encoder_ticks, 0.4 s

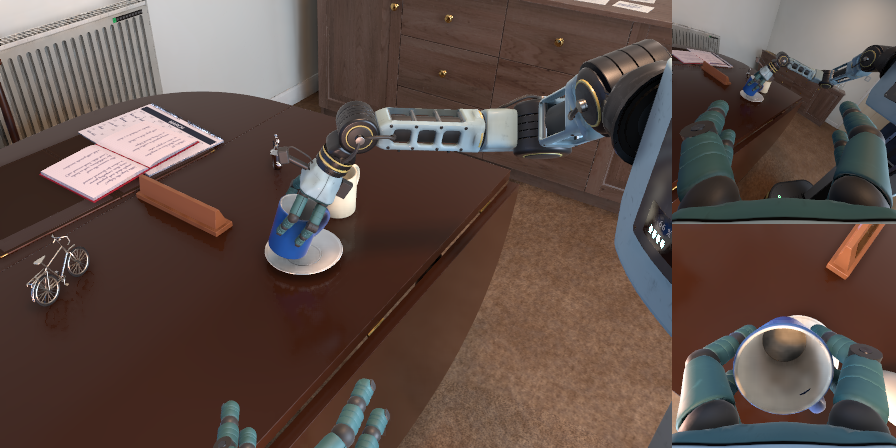R joints -18 50 20 101 -130 63 -85, 459 -517 104, 51 -7 -86, -16 -99 -1, 54, tips 19 -35 130, 19 35 131, -19 42 131, -19 -42 131. L joints 45 20 -29 63 -59 94 -149, 504 44 296, -31 -95 -7, -89 27 38, 112, tips 19 66 131, 19 -66 131, -19 -66 131, -19 66 131. Torso joints 719. Camera 530 383 764, -13 -79 -60, -99 16 0
1843,2616,2280,3192,572,2770,1083,54,19,-35,130,19,35,131,-19,42,131,-19,-42,131,2562,2276,1717,2769,1374,3118,350,112,19,66,131,19,-66,131,-19,-66,131,-19,66,131,719

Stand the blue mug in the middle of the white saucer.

1801,2591,2312,3182,546,2746,1094,39,19,-25,129,19,18,129,-19,16,127,-19,-16,128,2561,2276,1717,2769,1374,3118,350,112,19,66,131,19,-66,131,-19,-66,131,-19,66,131,719
